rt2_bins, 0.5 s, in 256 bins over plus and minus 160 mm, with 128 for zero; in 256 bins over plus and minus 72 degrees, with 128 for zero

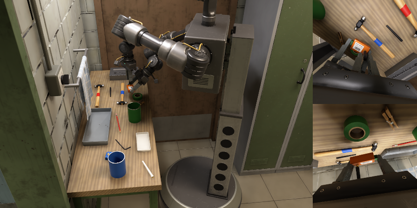R 482 -59 85, 64 36 -68, -49 87 0, 69. L 495 -78 135, 0 -1 -100, 75 -66 1, 17. Base. Camera -58 1333 971, 22 -80 -56, -97 -26 -1

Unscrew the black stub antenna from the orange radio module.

0 128 128 128 128 128 128 118 128 128 128 128 127 28 216 128 128 128
